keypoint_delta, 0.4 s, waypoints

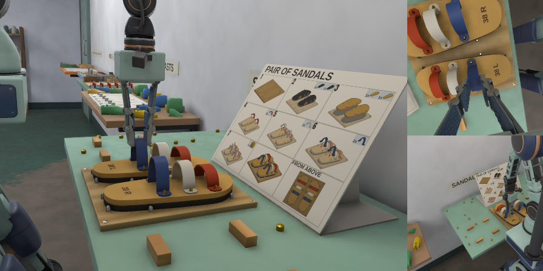R -132 188 750, 1 100 -1, -91 0 -43, 23. Base. Camera 283, 1 23 97, 100 -5 0

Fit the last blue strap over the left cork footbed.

R500500500512501505490501495
